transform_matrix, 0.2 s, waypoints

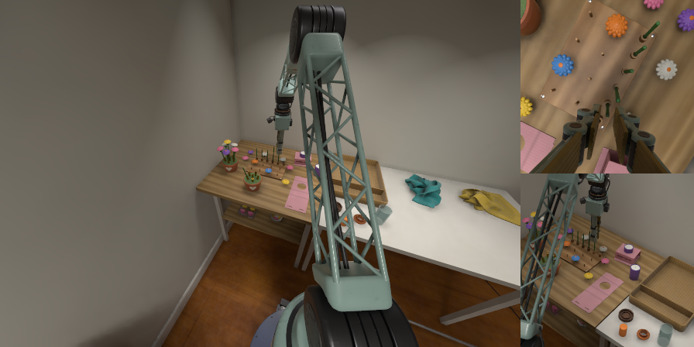R 855 -394 131, 0 1 -100, 88 -48 -1, 22. Base. Head -28 40. Camera 56 170 740, 68 -36 -64, -47 -88 0
matrix: 0.482 0.876 -0.005 0.855 0.876 -0.482 0.008 -0.394 0.005 -0.008 -1.000 0.131; gripper: 0.022
base: 0.000 0.000 0.000
head: -0.488 0.697

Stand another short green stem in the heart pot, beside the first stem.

matrix: 0.483 0.875 0.011 0.855 0.875 -0.483 -0.005 -0.393 0.001 0.012 -1.000 0.111
base: 0.000 0.000 0.001
